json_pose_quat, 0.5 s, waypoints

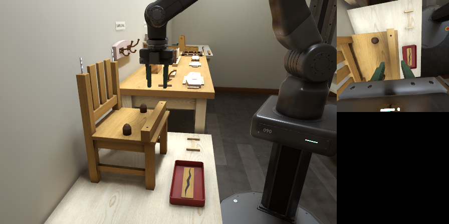R 303 -435 326, 0 0 -100, -40 92 0, 46. Base. Camera 942 35 531, -78 -51 -37, -55 83 1
{"arm": {"position": [0.303, -0.435, 0.326], "rotation": [0.001, -0.203, 0.979, 0.001], "gripper": 0.046}, "base": [0.000, 0.000, 0.000]}

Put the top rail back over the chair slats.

{"arm": {"position": [0.303, -0.434, 0.218], "rotation": [0.000, -0.208, 0.978, 0.001]}}
